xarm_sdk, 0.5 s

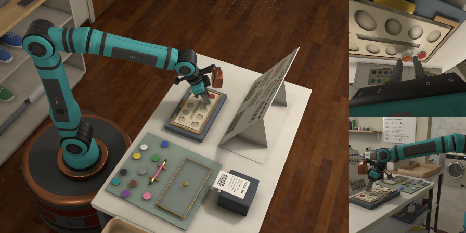R 470 455 71, 27 35 -90, -79 61 0, 28. Camera 1304 -408 1328, -51 41 -76, 63 78 0
arm.set_servo_cartesian([470.1, 455.4, 71.0, -179.8, 26.2, -127.8])
arm.set_gripper_position(220)

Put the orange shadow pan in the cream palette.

arm.set_servo_cartesian([470.7, 461.0, 66.4, -179.9, 26.2, -127.5])
arm.set_gripper_position(159)
